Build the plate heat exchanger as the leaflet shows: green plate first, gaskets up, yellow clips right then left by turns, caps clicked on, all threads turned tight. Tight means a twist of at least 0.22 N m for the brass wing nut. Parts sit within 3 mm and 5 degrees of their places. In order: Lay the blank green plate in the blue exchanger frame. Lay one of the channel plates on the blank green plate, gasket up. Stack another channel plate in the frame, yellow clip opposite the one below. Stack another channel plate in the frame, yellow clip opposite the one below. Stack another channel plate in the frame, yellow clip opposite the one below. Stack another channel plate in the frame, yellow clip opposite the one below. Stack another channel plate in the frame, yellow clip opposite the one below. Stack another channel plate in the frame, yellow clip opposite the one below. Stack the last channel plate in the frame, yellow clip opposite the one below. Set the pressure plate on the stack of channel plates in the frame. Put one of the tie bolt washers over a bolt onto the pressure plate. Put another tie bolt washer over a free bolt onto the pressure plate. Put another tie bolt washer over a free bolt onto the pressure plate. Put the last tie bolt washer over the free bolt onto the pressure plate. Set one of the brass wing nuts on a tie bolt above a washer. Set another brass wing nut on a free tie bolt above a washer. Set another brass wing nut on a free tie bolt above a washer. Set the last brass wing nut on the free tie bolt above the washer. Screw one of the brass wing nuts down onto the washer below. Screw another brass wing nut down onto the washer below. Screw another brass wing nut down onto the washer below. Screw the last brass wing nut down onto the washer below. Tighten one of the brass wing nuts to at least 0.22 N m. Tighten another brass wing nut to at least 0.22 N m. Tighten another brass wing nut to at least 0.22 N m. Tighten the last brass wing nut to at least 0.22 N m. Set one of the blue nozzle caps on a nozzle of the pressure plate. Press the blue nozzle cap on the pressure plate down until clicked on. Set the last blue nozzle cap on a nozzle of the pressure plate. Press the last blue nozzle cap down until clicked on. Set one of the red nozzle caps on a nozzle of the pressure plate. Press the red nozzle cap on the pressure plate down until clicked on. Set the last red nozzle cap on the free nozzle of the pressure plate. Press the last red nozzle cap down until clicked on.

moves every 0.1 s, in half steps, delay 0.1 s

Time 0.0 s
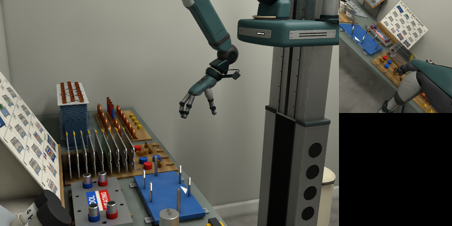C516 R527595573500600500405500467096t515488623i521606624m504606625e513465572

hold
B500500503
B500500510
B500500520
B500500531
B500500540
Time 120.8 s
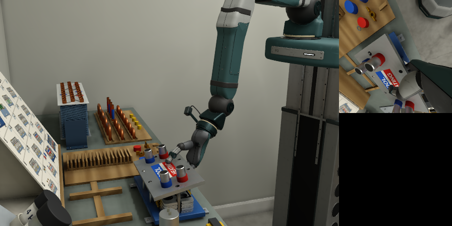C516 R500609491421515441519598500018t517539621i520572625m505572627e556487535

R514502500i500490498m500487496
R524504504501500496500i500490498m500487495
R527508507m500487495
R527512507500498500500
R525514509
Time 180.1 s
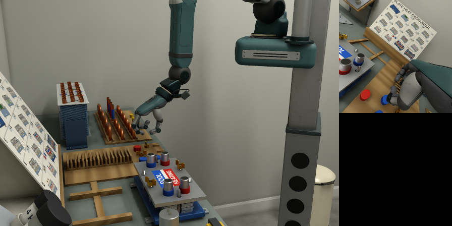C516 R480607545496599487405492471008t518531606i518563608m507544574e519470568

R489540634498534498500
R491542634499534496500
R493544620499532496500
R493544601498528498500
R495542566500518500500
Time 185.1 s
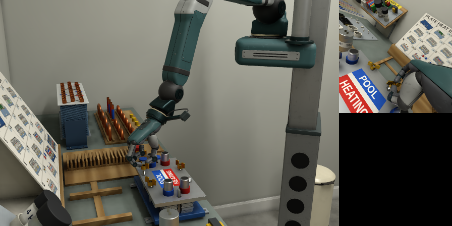C516 R481613494503599485415495447004t518533607i518559609m507545562e529483546

R498504502
R498510502498500502500
R498516502
R500516500t501504498i501496498
R500510500t500501499i500498499
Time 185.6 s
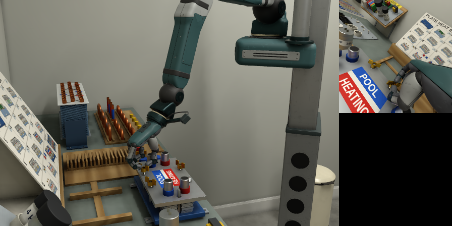C516 R480615495502599484415494447004t518533607i518559609m507545562e529484545

Rt500499500i500501500
R500502500t500497501i500504500
R502502500t500496500
Rt500496500
Rt500500499i499503500m500499504
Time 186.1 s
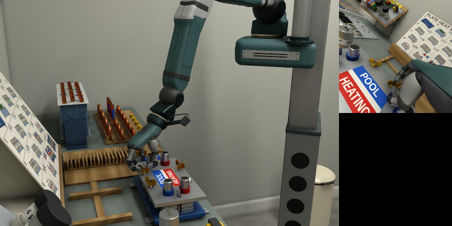C516 R481616495502599484415494447009t518530607i518562609m507545562e528486545

R498498502m500499506
R498488502i500501499m500501507
R500476500m500500506
R502456500m500500506
R500444500
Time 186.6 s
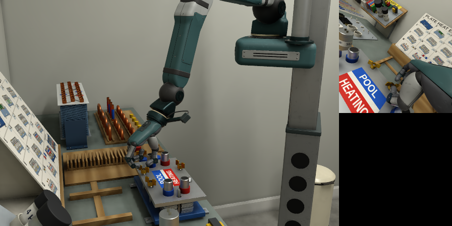C516 R481613495502599484415494447009t518530606i518564608m507544571e529484546

R500448500
R500464500
R500482500
hold
hold
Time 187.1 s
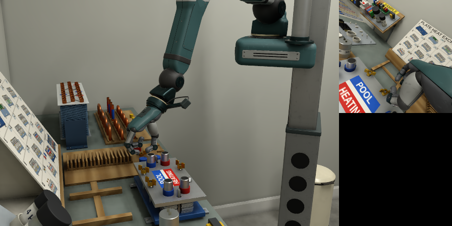C516 R480603495502599484415494447009t518530606i518564608m507544574e531475547

hold
Rt512506503i499509505m499500507
Rt535522500i499533511m498510532
Rt545540489i502558503m497553551
Rt535553475i506565485m498597528
Rt508554467i508546479m500598495
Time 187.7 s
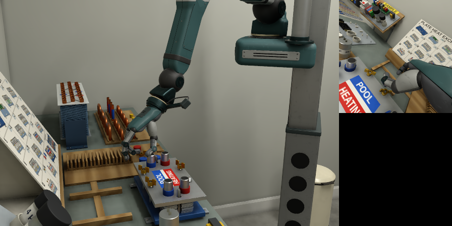C516 R480603495502599484415494447018t558557604i518609617m504571621e531475547

Rt490539474i508522484m501560476
Rt492518485i504504497m501512492
Rt493503499i499492508m500496503
Rt497486509i492463525m499456520
Rt489471514i491432528m500413501
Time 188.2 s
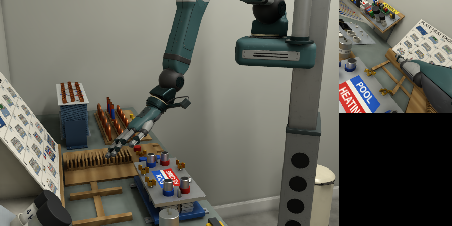C516 R480603495502599484415494447024t558602575i524636604m504644611e531475547

Rt478458509i494424517m502407465
Rt469457497i499441502m503441453
Rt476469495i501472497
Rt485482497i500493498
Rt493494497i500496499m500499494
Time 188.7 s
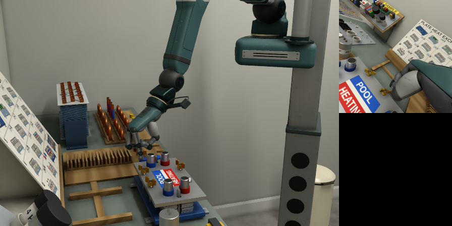C516 R480603495502599484415494447000t527549583i517553626m506544580e531475547

R500498502t497498498i500496499m500500495
R500494510t499499498i500497499
R499490525498502502500t499499499
R494490554499506506500
R490496583500508508500
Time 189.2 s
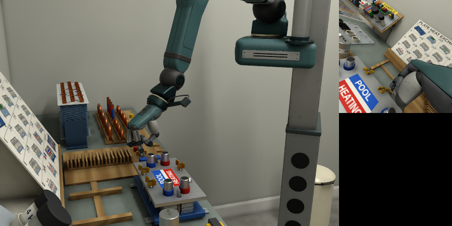C516 R480602498501599484415492448000t522545580i517548624m506544574e530473548

R486500609500512510500
R485502621500514512500
R484510625501514514500
R483520623501514514500
R483534622503516514500
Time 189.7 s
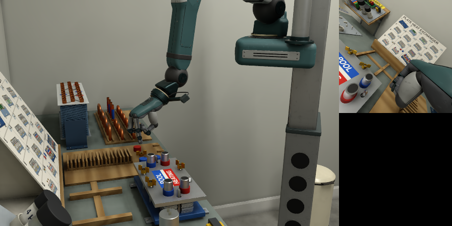C516 R477603526489598484411483458000t522544580i517548624m506544574e524470559

R483544622503518514500
R485552621503518514500
R484552617505518513500
R486550607504516511500
R489546590504514509500
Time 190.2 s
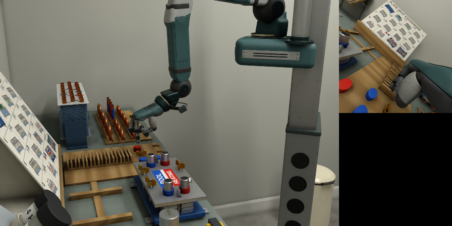C516 R473615555476596489408474471000t522544580i517548624m506544574e513482572

R493540558503510506500
R496534529
R498520511
R499508504
hold
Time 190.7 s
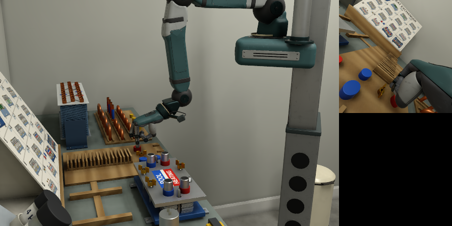C516 R471623566472596492407471476000t522544580i517548624m506544574e509492579

hold
R500506500
R500516500
R500522500
R500524500500500502500
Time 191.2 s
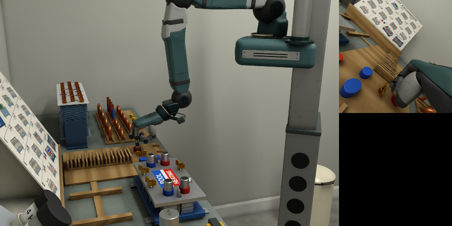C516 R471625566472596493407471476000t522544580i517548624m506544574e508494579

R500520500
R500514498
R499506494500500500500
R498502490500498500500
R498500488
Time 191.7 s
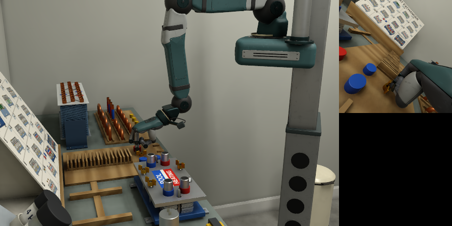C516 R471629565472596492408471475000t522544580i517548624m506544574e508498579

R497500486500498500500
R499500486500496500500
R504500487
R506500487500496500500
R506500487
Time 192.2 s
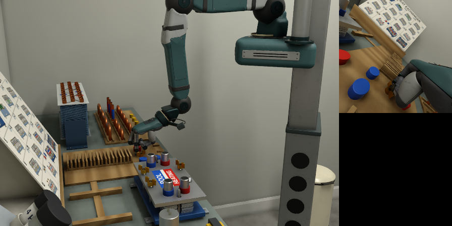C516 R471629562472596492408470473000t522544580i517548624m506544574e509498577

R506500489500498500500
R508500490500498500500
R510500490500498500500
R511500492500498500500
R511500494500498500500
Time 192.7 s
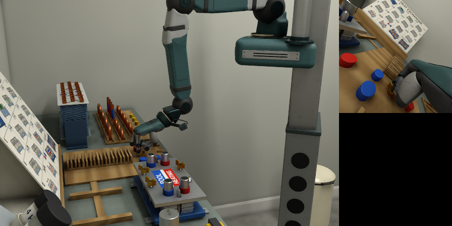C516 R473629559472596491409470471000t522544580i517548624m506544574e509499575

R509498494500498500500
R507488497
R504476499
R509462502
R515452505
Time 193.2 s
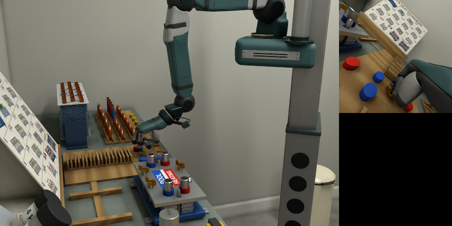C516 R474626558472596490409470470000t522544580i517548624m506544574e510496574

R517456505
R513468504
R507484503
hold
hold
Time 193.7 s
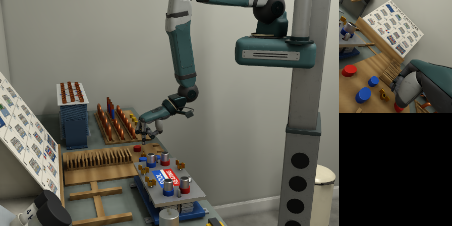C516 R478617559472596490409470470000t522544580i517548624m506544574e511487574

R500500500
Ri500501500
Rt499500508i499509503
Rt498493527i498528504
Rt496470542i498541503
Rt495446534i499547497
Rt496451516
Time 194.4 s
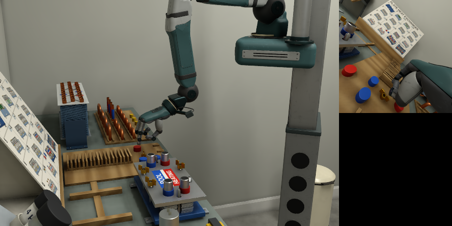C516 R478617559472596490409470470006t519538607i515573629m506544574e511487574

Rt498471502i500517496
Rt499488498
hold
Rt500501500i500499500
Rt500515501i500489502
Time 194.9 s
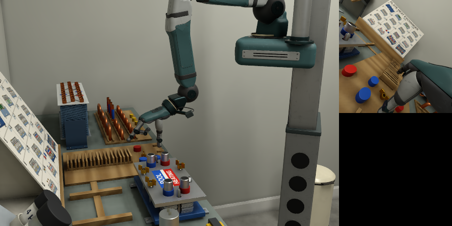C516 R478617559472596490409470470071t515488623i515605624m506544574e511487574

R500500500500500498500t500516500i500484499
Rt500513497i500486496
R498500502500502498500t500510491i500488488
R498500502497502496500t500512484i501488484
R498500502497504496500i501489488
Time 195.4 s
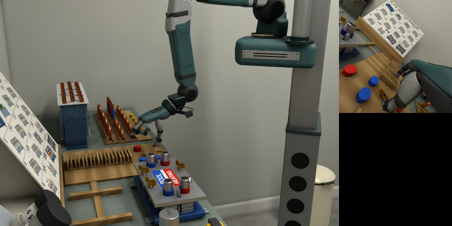C516 R478618559473596490409471470043t516507621i515585620m506544574e511487574

R499500504497504494500t501511491i502490494
R499502504497506493500t501511496i501491498
R497502505497506493500i501489499
R497502505495508493500t501509499i500495500
R497500507494508491500i501495500
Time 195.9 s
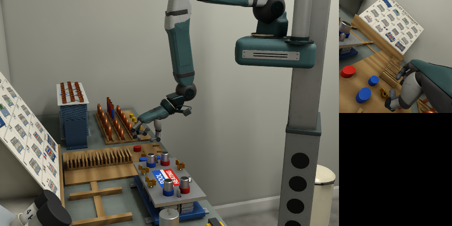C516 R477618560478597489406475475017t517524607i517568608m506544574e511486575

R497502507494510489500t501505500
R497504507496510489500t499495500
R497506507494510489500t500498499i501496499m500500498
R497506507496510491500t500498500i500499500m499500500
R497510507496508491500t501502499i500498499m500500499
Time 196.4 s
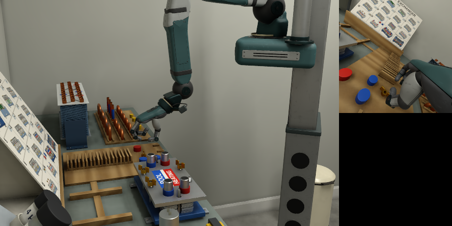C516 R477619561485598485403483484012t517527606i518563608m506544574e511484577

R499514504497506493500t500504500i499501500m500500501
R498516502497504496500t500501500i500499500
R500516502t500503499i500497499m500500498
R500514502500502498500t500501500i500499500m500500501
R500512502i500502501m500500501
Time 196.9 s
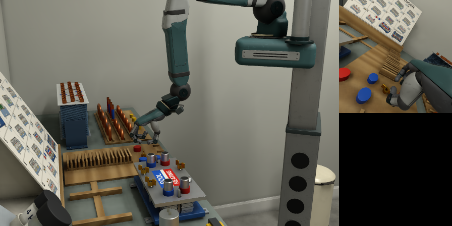C516 R477622562489598483401487489008t517530606i518561607m506543573e510487578

R500510502t500500501
hold
R500504500
hold
hold
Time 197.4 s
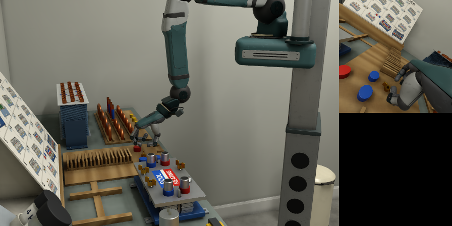C516 R477624562490598483401488490008t517531606i518563608m506543574e510489578

hold
R500508498
R498516498
R497526496500498500500
R497530494
